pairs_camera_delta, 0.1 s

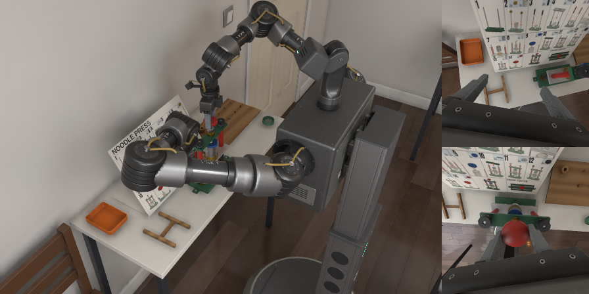R -39 -99 1696, 1 75 66, 25 -64 73, 53. L -173 69 1550, -27 40 87, 82 -39 43, 110. Base. Camera 1322, -1 -75 -66

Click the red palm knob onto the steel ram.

R: position x=+0 y=+5 z=+4 rotation rx=+0.0 ry=-0.1 rz=+0.2 grip=-12 | L: position x=+1 y=+0 z=+0 rotation rx=-0.1 ry=+0.0 rz=+0.0 | base forward=+0 left=+0 turn_left=+0.0
